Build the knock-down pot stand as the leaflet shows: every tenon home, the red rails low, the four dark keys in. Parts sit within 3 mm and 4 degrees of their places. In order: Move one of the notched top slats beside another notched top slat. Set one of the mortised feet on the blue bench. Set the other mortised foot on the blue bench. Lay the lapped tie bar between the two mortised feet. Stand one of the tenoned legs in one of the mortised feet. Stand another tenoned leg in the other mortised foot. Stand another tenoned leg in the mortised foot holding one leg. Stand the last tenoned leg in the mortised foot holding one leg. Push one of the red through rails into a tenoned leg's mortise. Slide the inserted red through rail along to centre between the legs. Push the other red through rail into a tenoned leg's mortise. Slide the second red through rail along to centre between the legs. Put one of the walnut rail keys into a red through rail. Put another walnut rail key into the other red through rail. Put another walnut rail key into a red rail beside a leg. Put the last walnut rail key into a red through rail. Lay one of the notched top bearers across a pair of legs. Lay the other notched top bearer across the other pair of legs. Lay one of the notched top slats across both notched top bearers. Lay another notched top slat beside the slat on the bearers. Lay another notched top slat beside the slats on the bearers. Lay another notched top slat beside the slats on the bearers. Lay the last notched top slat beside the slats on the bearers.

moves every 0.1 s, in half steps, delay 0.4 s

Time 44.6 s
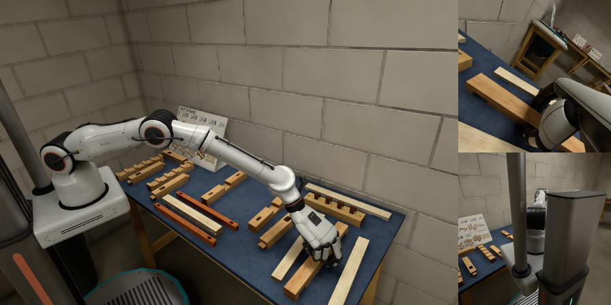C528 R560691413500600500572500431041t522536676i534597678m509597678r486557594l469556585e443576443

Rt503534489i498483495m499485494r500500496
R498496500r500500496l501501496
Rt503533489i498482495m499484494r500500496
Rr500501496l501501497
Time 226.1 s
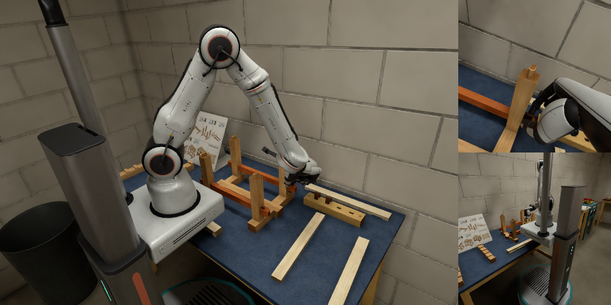C528 R554669487485595526571492570000t537547675i529585675m508550603r487547596l472547588e495521439

Rt497502500i500498501
Ri499499502
hold
Ri500500501
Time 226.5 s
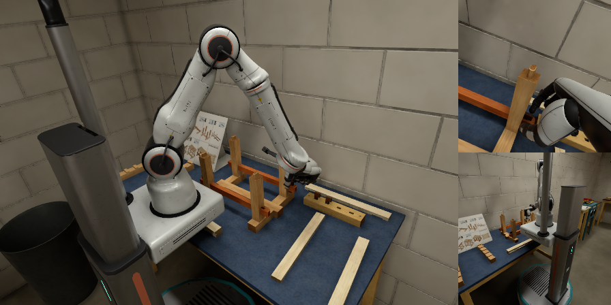C528 R554669487485595526571492570009t532540677i530591676m508550603r487547596l472547588e495521439

hold
hold
R503484495
R509462488
R531452482498500500500
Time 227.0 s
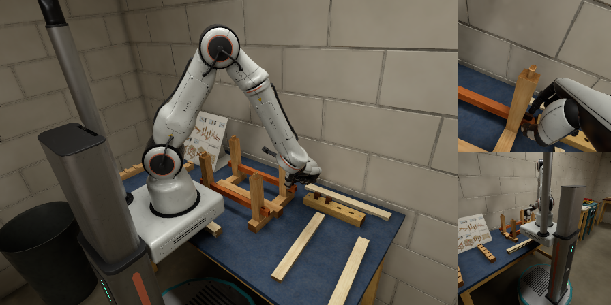C528 R554669487485595526571492570007t530542677i530590678m508550603r487547596l472547588e495521439

R555458481495498503500
R574478483493496504500
R579498486493496504500
R574516491493496504500
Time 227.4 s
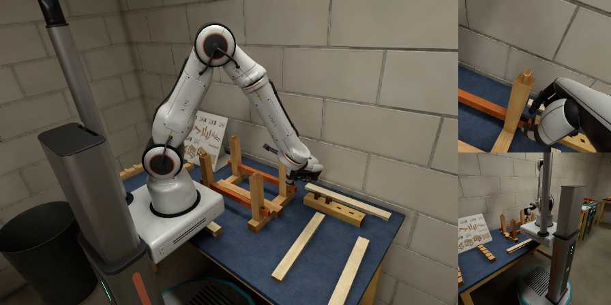C528 R556664486485595526571492570007t530542677i530590678m508550603r487547596l472547588e492520438

R566524493494496501500
R546536495496498499500
R524544498498500499500
R508544500
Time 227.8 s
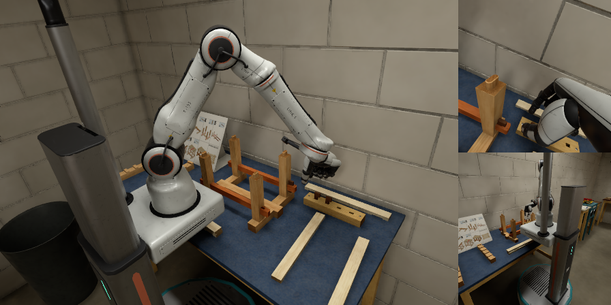C528 R571661482482596521569498572007t530542677i530590678m508550603r487547596l472547588e495522437

R502540500
R500526498
hold
hold
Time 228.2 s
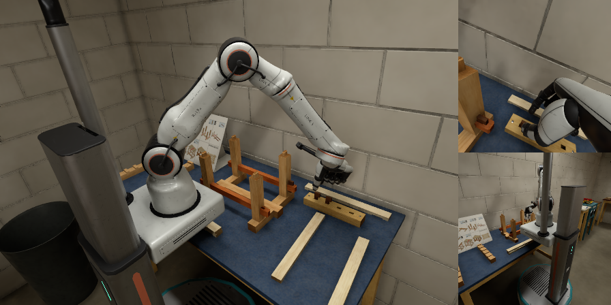C528 R580670481480596518568501573007t530542677i530590678m508550603r487547596l472547588e506530437

R496498501
hold
R498504500
R499518502
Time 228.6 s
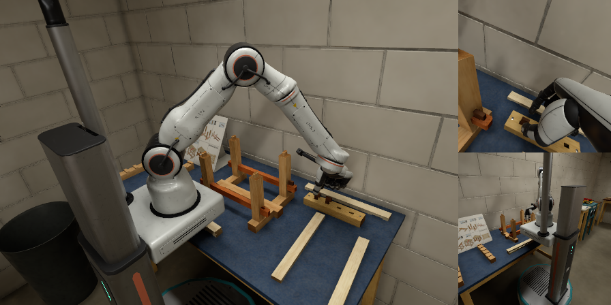C528 R581675481480596518568500573007t530542677i530590678m508550603r487547596l472547588e509534438

R497532503498500499500
R497532503
R498524500
hold
